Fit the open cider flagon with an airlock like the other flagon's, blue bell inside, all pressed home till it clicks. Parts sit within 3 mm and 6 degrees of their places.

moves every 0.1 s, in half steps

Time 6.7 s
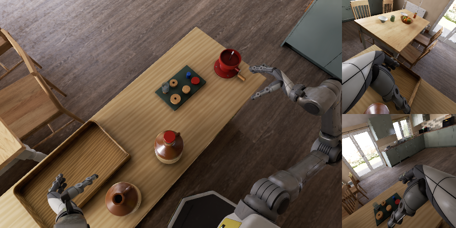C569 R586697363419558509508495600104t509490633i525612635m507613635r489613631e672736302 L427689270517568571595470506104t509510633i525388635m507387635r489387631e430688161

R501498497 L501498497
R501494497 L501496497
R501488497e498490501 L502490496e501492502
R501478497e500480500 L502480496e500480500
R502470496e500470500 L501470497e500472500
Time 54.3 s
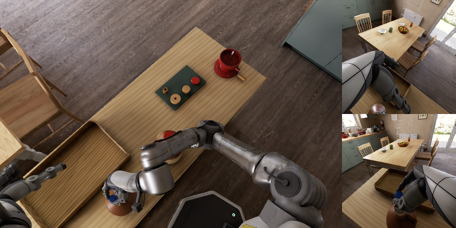C569 R453709254467579449417502556008t516534634i517568635m507549568r489546561e543718315 L427629270517568571595470506104t509510633i525388635m507387635r489387631e430627161

R503510501t498507498
R502514499t498507498
R502516499t498507498
R503516501t498507498
R503516501t498507498
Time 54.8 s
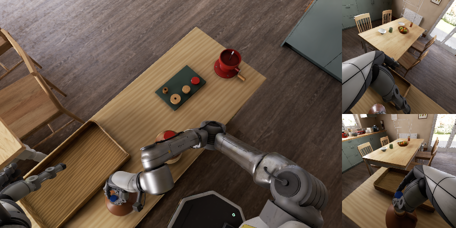C569 R453713254467579449417502556008t516534634i517568635m507549568r489546561e546720314 L427629270517568571595469506104t509510633i525388635m507387635r489387631e430627161

R503510498t498507498
R503504498t498507498
Rt498507498
Rt498507498
Rt498507498
Rt498507498
Rt498505499i501495499
Rt499502500i500498500
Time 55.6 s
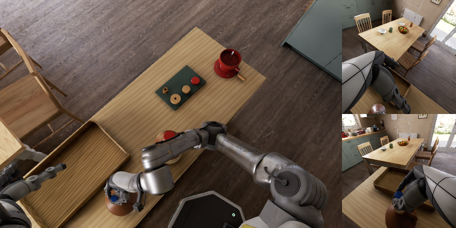C569 R453714254467579449417502556008t516534634i517568635m507549568r489546561e547721314 L427629270517568571595470506104t509510633i525388635m507387635r489387631e430627161

Rt500499500i500501500
hold
Ri500501500
Rt500499500i500501500
Rt500498500i500502500
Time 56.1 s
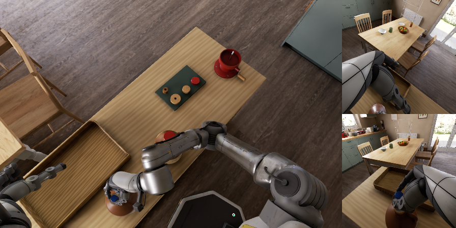C569 R453714254467579449417502556011t516532634i517570635m507549568r489546561e547721314 L427629270517568571595470506104t509510633i525388635m507387635r489387631e430627161

hold
Rt500497500i500502500m500498504r500498505
Rm500499506r500497507
R503498501t500498500i500502500m500500506r500498507
R508490502t500498500i500502500m500500505r500499505
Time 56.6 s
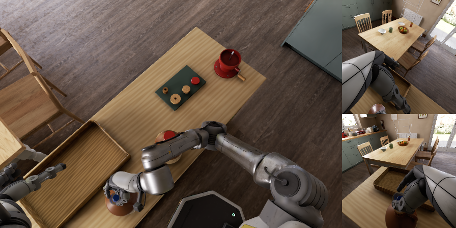C569 R453714254467579449417502556015t515529634i517573635m507547574r489543567e547721314 L427629270517568571595470506104t509510633i525388635m507387635r489387631e430627161

R514484503t500498500m500501504r500500504e501500502
R524486503m500500502e509504503
R534492504m499500502
R534494504m499500502
R527496504m500500502
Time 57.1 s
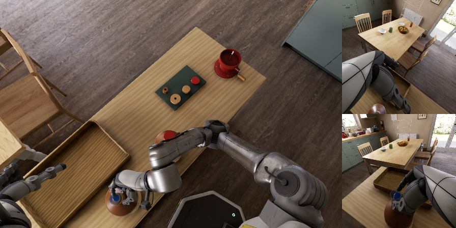C569 R459712255467579449417501556017t515527634i517574635m506547578r489543571e550721316 L427629270517568571595469506104t509510633i525388635m507387635r489387631e430627161

Ri499500500m500500502
R504498499
hold
hold
R498504489
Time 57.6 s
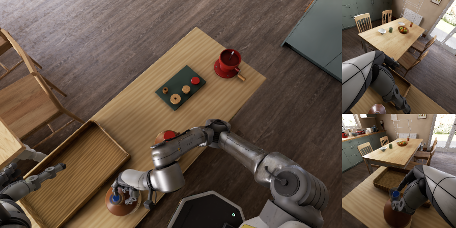C569 R461711256467579449417502556018t515527634i516575635m507547580r489543571e551721317 L427629270517568571595469506104t509510633i525388635m507387635r489387631e430627161

R495512482
R492516481
R494518484
R499518491
R501514497
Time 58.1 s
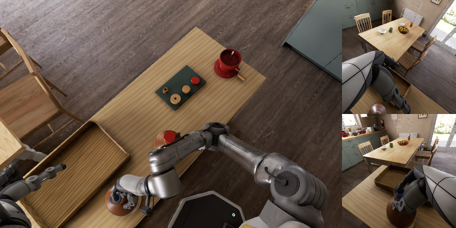C569 R459716251467580449417502556018t515527634i516575635m507547580r489543571e551723314 L427629269517568571595469506104t509510633i525388635m507387635r489387631e430627161

R495506496e501508490
R491504494i500501500e492506488
R493500493
R498496497
R507494503i499502501
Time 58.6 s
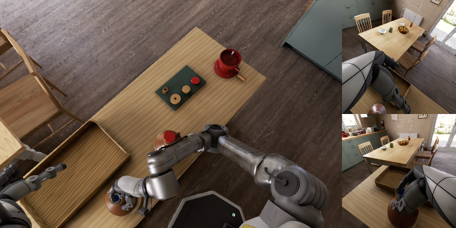C569 R457716251467579449417502556017t515527634i517574635m507547580r489543571e549724312 L427629270517568571595469506104t509510633i525388635m507387635r489387631e430628161

R514496507
R513500506
R506506501i500499500
R495506496
R490504492
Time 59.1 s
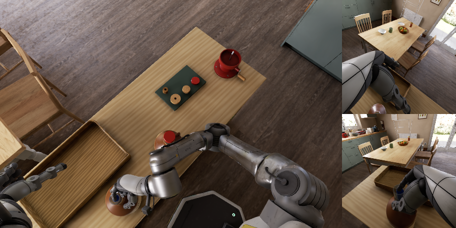C569 R458716252466579449417501556017t515527634i517574636m507547580r489543571e551723313 L428629270517568571595470506104t509510633i525388635m507387635r489387631e430627161

R492500491
R498494497i499501500
R505484504
R512476511
R519476518
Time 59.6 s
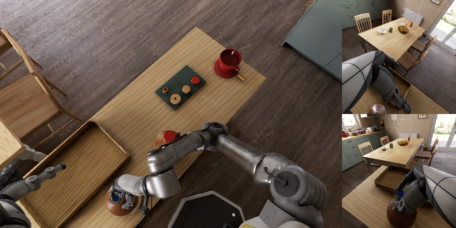C569 R458714252467579449417501556018t515527634i516574636m507547580r489543571e549722314 L427629270517568571595469506104t509510633i525388635m507387635r489387631e430627161

R522484522e516498513
R517492515
R508496504
hold
hold
